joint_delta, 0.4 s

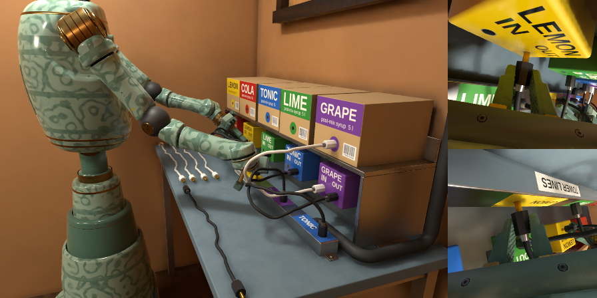R joints 34 3 43 53 71 -100 112, 554 -289 870, 52 68 -52, -79 61 1, 20. L joints 45 8 -57 58 62 -34 52, 601 -25 904, 53 -59 -60, 0 -71 70, 20. Torso joints 439. Base. Camera 130 -1236 1253, 29 91 -28, 95 -31 -1

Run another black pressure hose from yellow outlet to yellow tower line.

R522526496399475569429480 L542454502376603529372480 B500500500
